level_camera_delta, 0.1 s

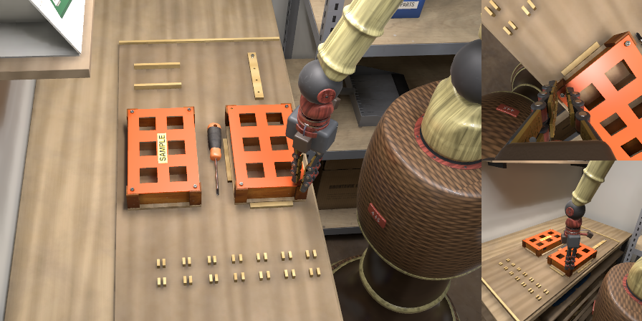R 194 1117 930, 0 100 0, -84 0 54, 15. Base. Camera 1208, 4 75 66, 100 -5 0

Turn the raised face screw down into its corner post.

R503500499500441500500 B500500500
